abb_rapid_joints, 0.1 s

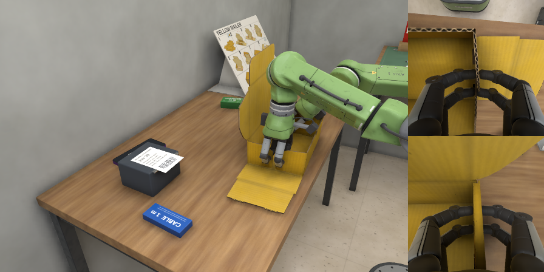R joints -14 -24 51 66 149 62 -90, 579 -122 24, 67 -3 -75, 1 -100 5, 5, tips 19 -10 128, 18 12 128, -18 11 128, -18 -11 127. L joints -12 13 16 78 130 133 53, 528 108 31, 4 1 -100, -1 100 1, 0, tips 18 10 130, 18 -5 130, -18 -7 130, -18 8 130. Torso joints 693. Base. Camera 322 805 512, 46 -75 -48, -87 -50 -5
T_ROB_R: MoveAbsJ [-14.0,-24.5,51.4,65.7,149.4,62.1,-90.3], vmax, fine, tool0;
T_ROB_R: g_MoveTo 5.2;
T_ROB_R: Set_thumb [18.9,-9.7,127.8];
T_ROB_R: Set_index [18.4,11.5,128.0];
T_ROB_R: Set_middle [-18.4,10.6,128.3];
T_ROB_R: Set_ring [-18.4,-10.8,127.4];
T_ROB_L: MoveAbsJ [-11.8,12.7,16.2,78.2,129.8,133.3,53.0], vmax, fine, tool0;
T_ROB_L: g_MoveTo 0.0;
T_ROB_L: Set_thumb [18.5,10.3,129.6];
T_ROB_L: Set_index [18.4,-5.3,129.5];
T_ROB_L: Set_middle [-18.4,-7.1,130.4];
T_ROB_L: Set_ring [-18.4,7.9,130.2];
Set_torso [692.5];
Set_base [0.0,0.0,0.0];

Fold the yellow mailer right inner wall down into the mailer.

T_ROB_R: MoveAbsJ [-13.7,-23.5,48.3,64.2,150.8,57.0,-88.6], vmax, fine, tool0;
T_ROB_R: g_MoveTo 0.0;
T_ROB_R: Set_thumb [18.7,-7.1,126.2];
T_ROB_R: Set_index [18.4,2.9,124.7];
T_ROB_R: Set_middle [-18.4,3.0,124.9];
T_ROB_R: Set_ring [-18.4,-6.3,125.4];
T_ROB_L: MoveAbsJ [-11.8,12.8,16.2,78.1,129.8,133.2,53.0], vmax, fine, tool0;
T_ROB_L: Set_thumb [18.4,8.1,128.3];
T_ROB_L: Set_index [18.4,-2.3,128.5];
T_ROB_L: Set_middle [-18.4,-2.1,126.4];
T_ROB_L: Set_ring [-18.4,3.0,126.2];
Set_torso [690.8];
